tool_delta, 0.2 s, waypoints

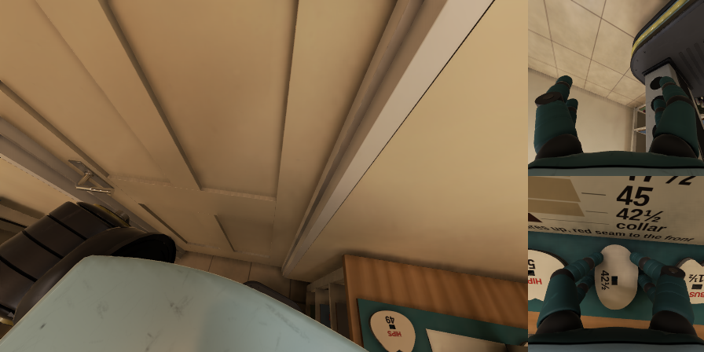R 629 591 -232, -24 97 0, 7 2 100, 34, tips 19 -24 132, 19 26 132, -19 40 131, -19 -41 131. L -317 970 -69, -6 90 -43, 95 19 25, 112, tips 19 66 131, 19 -66 131, -19 -66 131, -19 66 131. Base. Head 25 53. Camera 1474, 0 80 60, 100 0 0

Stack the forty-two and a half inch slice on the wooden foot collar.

R500500498501501500490t500505498i500493498m500490500r500510500 L500500500500500500500 B500500500
